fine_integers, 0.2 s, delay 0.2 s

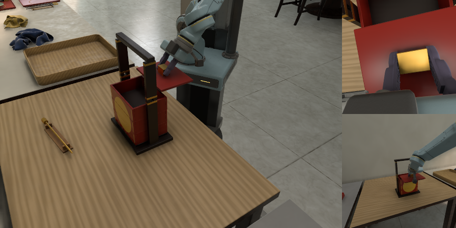R 570 108 220, 54 -36 -76, -55 -83 1, 36. Base. Camera 1318 463 676, -72 -33 -61, -41 91 0
57014,10751,22049,26547,-7953,9719,3573,0,0,0

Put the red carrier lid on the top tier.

57458,10867,21941,26566,-7916,9737,2580,8,13,-1
